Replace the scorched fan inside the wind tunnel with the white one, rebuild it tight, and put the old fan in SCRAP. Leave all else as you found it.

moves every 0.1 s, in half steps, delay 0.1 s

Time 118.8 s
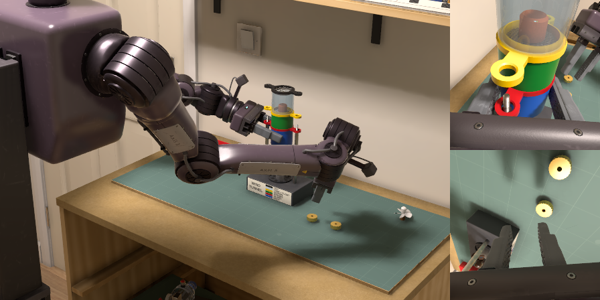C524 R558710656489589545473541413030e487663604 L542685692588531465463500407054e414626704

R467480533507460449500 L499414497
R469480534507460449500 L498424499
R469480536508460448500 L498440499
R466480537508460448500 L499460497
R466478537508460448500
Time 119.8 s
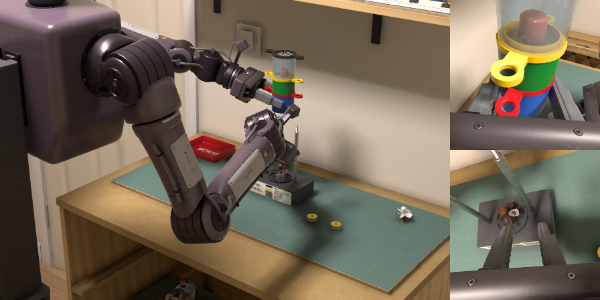C524 R540699677532569565578520441030e489675560 L542664692588531465463500407054e409613710

R471480528506468460500e533482478
R481486519505480474500
R492494506502492488500
hold
hold
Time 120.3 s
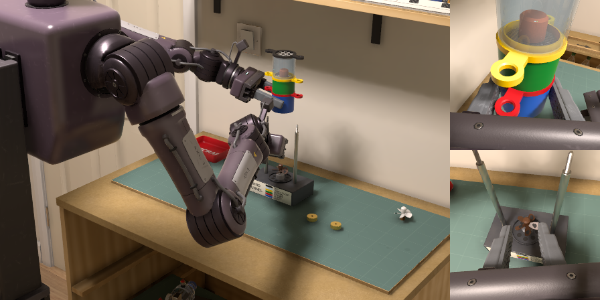C524 R535696682535557574591499458030e497671553 L542664692588531465463500407054e409613710

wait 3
R500500500 L497498501
hold
R500500500
hold
L497498497
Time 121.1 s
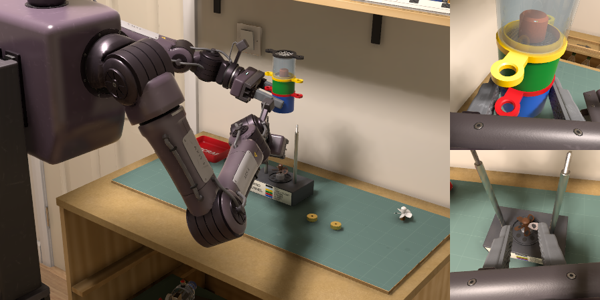C524 R535696682535558574591499458030e497671553 L542664692588531465463500407054e409613710

R498500499
R503510510
R509522522
R510526527
R510526527
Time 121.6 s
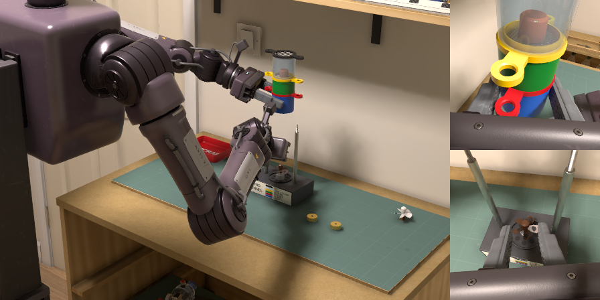C524 R537700686535558574591499458030e497671556 L542664692588531465463500407054e409613710

R510526525
R510526525
R510524525502500501500
R505520521
R503510510500500500500
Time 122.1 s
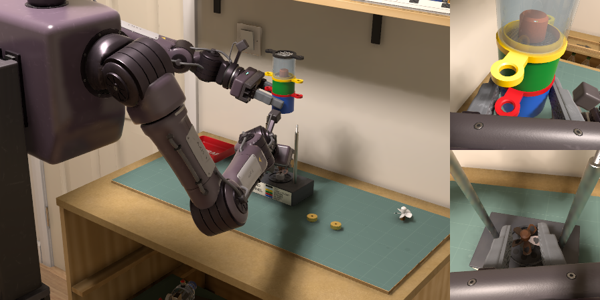C524 R540708693534557575591500458030e498671564 L542664692588531465463500407054e409613710

hold
hold
hold
R498498499500500500470
hold
hold
